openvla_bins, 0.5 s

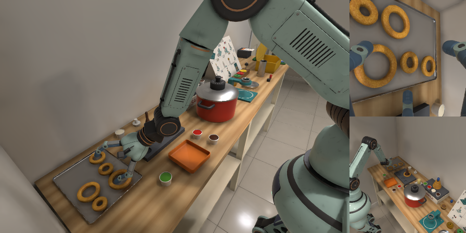R -208 160 612, -74 59 33, -39 -77 51, 107, tips 0 -61 146, 54 31 146, -53 31 146. Base. Camera 545, -5 -83 -55

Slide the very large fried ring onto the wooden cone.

126 143 129 126 127 129 191 128 128 128 128 128 128 128 128 128 128 128 128
